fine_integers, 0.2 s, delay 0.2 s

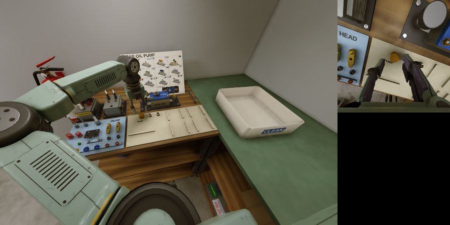R 729 6 79, 0 0 -100, 28 -96 0, 46. Camera 234 -23 511, 68 -20 -70, -28 -96 0
72925,607,7874,31089,4487,22,4571

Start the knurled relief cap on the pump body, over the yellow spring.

72981,499,7633,31103,4443,6,4572
